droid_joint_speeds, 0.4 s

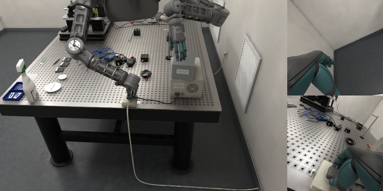R joints 48 25 -85 78 90 -89 -104, 346 -102 50, -9 -16 -98, -93 37 2, 27, tips 14 27 123, 23 68 126, 5 70 125, -12 59 121. L joints 56 47 -57 131 41 -97 67, 467 136 368, 0 0 -100, -100 0 0, 96, tips 15 12 123, 21 -106 124, 4 -106 125, -13 -107 122. Torso joints 482. Base. Camera 1498 -230 941, -78 15 -61, 21 98 -4

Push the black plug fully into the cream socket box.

[0.01, 0.03, 0.01, 0.05, 0.01, -0.02, 0.03, 0.88, 0.000, 0.000, 0.000, 0.000, 0.000, 0.000, 0.000, 0.000, 0.000, 0.001, -0.009, -0.005, 0.00, 0.00, 0.00, 0.00, 0.00, 0.00, 0.00, 0.00, 0.000, 0.000, 0.000, 0.000, 0.000, 0.000, 0.000, 0.000, 0.000, 0.000, 0.000, 0.000, -0.001, 0.000, 0.000, 0.000]
